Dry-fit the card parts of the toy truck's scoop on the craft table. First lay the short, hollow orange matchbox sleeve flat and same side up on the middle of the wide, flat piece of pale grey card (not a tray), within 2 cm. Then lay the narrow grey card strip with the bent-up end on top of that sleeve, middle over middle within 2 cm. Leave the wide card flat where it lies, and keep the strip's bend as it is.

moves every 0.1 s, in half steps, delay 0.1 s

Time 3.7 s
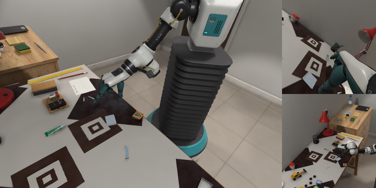C539 R476610376473595485422469445072t515488623i515605624m506544574r490540566l479539559e510609469

R560524507528482508500
R557518505525482506500
R557514505525484504500
R557512505525484502500
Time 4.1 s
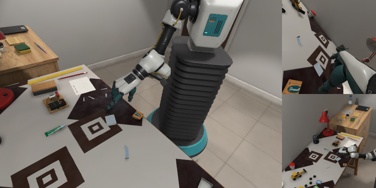C539 R490616378469595502433479429072t515488623i515605624m506544574r490540566l479539559e527616463

R554508506523484503500
R549504505518486501500
R545502505516486502500
R541502504516486502500
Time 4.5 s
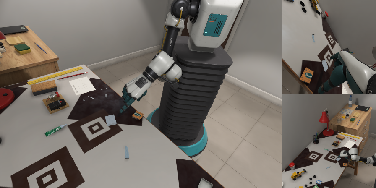C539 R500618379466593513441490420072t515488623i515605624m506544574r490540566l479539559e542619457

R537500504514488500500
R531498503512492500500
R525496504508494501500
R519496503506494499500
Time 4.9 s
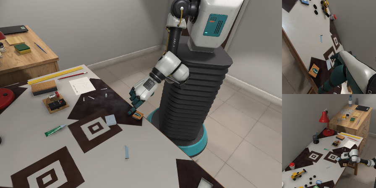C539 R507619380464591520448498415072t515488623i515605624m506544574r490540566l479539559e551619454

R512496502
R506496501502498500500
hold
hold
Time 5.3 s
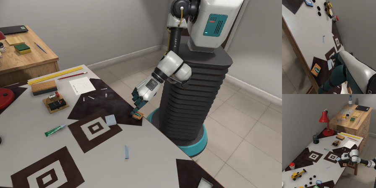C539 R509619380464591521450500413072t515488623i515605624m506544574r490540566l479539559e554619453

hold
hold
R503494504
hold
hold
R502496502
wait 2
R502520502495500495500t500511501i500489501
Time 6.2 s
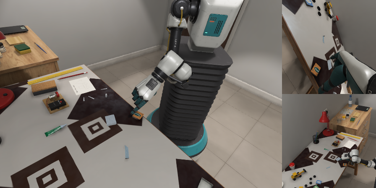C539 R509618380464591521450500413072t515488623i515605624m506544574r490540566l479539559e554619453

R500540502493502491500
R499544504492502489500t500514501i500487501
R500532502495502491500t500512500i500488500
R500520502497500494500t500507500i500494500
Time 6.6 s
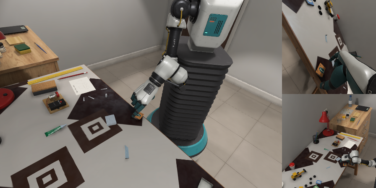C539 R509626380470594517449500414052t515501624i516592625m506544574r490540566l479539559e552620458

R502512502t500506500i500495500
Rt500504500i500496500
Rt501516499i501484499m500500498r500500498l500500498
Rt500506500i500493500m501500500r500500499l500500499
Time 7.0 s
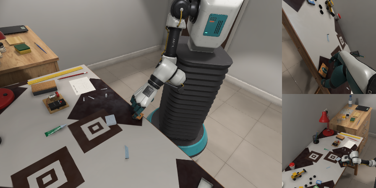C539 R509629380472594517449500414041t515508624i516585625m506544574r490540566l479539559e550620461

Rt499498500i499503500m500500501l500500501
Rt499493500r500500501
hold
R502498500
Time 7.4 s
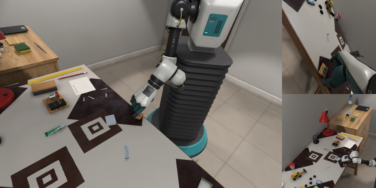C539 R509629380472595517449500414037t515511624i515582625m506544574r490540566l479539560e550620461

R500512500498500500500
R498524502
R499524504
R500514502
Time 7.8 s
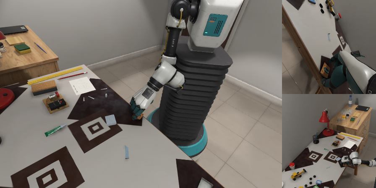C539 R509633380472595516449500414038t515510624i515583625m506544575r490540566l479539560e550621462

R500508500
R502504500
R502504502
hold
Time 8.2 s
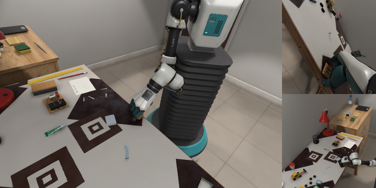C539 R509634380472595515449499414038t515510624i514582625m506544575r490540566l479539560e550621464

Ri501502500
hold
Rt500507500i501494500
R500500502t500513500i501488500
R502498502
R503498504t500510500i500488500
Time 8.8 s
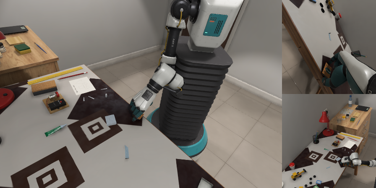C539 R509634380471595515449498414034t515514624i514582625m506544575r490540566l479539560e550621464

Rt500499500i500498500
Rt501501499i501496499m500500498r500500498l500500498
Rt501502499i501496499m500500497r500500497l501500497
Rt501505499i501494499m500500497
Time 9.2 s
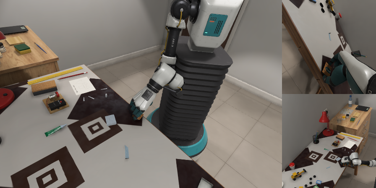C539 R509634380472595515449499414023t515521624i515574625m506543574r490540566l479539560e550621464

Rt500505500i501495500m500500497r500500497l501500497
Rm500500497r500500497
Rm500500497l500500498
Ri501494499m500500497r500501498l500501498
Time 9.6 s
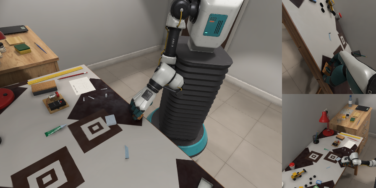C539 R509634380472595516449499414021t515522624i515573625m506544570r490540562l479539556e550621464

R502496502502502500500t500505499r500501498
R498480502502506500500
R492462499500514500500t500504499r500501499
R472458492498524500500t500503500i500496500
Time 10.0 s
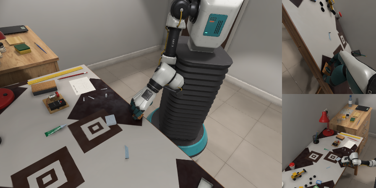C539 R508633380472595517447500415020t515523624i515572625m506544567r490541560l479540554e550621463

R456466489500530500500l500500501
R443478486500534500500m500500501r500500501
R439486485500536500500t500504499
R437492483500536500500
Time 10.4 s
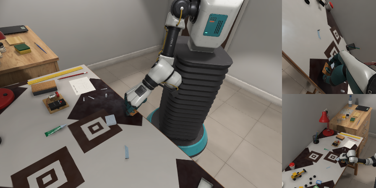C539 R500627378476595522431499427021t515522625i515572625m506544567r490542559l478540554e542618454

R439494483500536500500
R441498485500534500500
R441504487500534500500
R450516489500532502500
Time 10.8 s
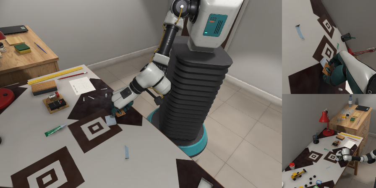C539 R487626374483595527415500448021t515522624i515572625m506544568r490541560l478540555e532612445

R462526492500528502500
R481524497498518500500
R496514499
R500510502
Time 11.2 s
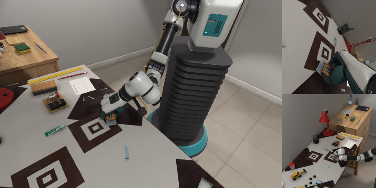C539 R478631372489595530406500466021t515522624i515572625m506544568r490541560l478540555e529608440

R502508502500500502500
R502504502
hold
hold
